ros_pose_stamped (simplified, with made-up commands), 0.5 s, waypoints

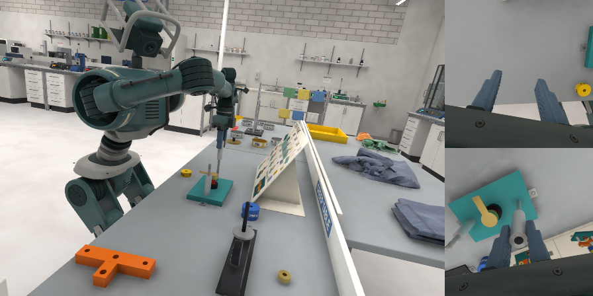R 365 64 173, 1 0 -100, 18 98 0, 21. L 336 329 234, 16 -5 -99, -25 -97 0, 48. Base. Camera 571 -902 448, -19 94 -28, 97 23 11
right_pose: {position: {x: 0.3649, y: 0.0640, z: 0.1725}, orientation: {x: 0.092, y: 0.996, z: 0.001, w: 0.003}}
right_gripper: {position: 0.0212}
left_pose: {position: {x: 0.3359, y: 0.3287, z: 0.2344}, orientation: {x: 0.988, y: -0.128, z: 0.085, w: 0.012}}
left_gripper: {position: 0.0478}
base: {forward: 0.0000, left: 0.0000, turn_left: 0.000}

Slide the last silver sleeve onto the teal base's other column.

right_pose: {position: {x: 0.3648, y: 0.0640, z: 0.1372}, orientation: {x: 0.092, y: 0.996, z: 0.002, w: 0.003}}
right_gripper: {position: 0.0119}
left_pose: {position: {x: 0.3360, y: 0.3285, z: 0.2341}, orientation: {x: 0.988, y: -0.128, z: 0.085, w: 0.012}}
